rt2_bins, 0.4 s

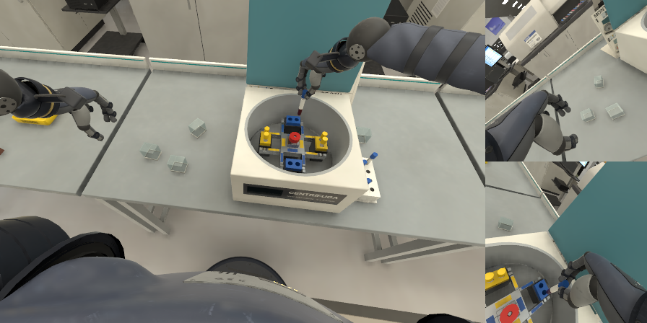R 635 -61 259, 0 0 -100, 82 57 -1, 7, tips 14 35 124, 24 56 126, 6 58 125, -10 43 56, -22 42 51. L 381 421 278, 0 0 -100, -99 -15 0, 44, tips 15 -17 124, 24 -76 126, 7 -76 125, -10 -40 66, -21 -39 59. Base. Camera 118 16 666, 51 11 -85, 21 -98 0

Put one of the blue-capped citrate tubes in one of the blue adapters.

0 128 129 119 128 128 128 255 128 128 128 128 128 128 128 128 128 128 128 128 128 128 128 128 128 128 128 128 128 140 128 128 128 128 128 128 128 128 128 128 128 128 128 128 128 128 128 128
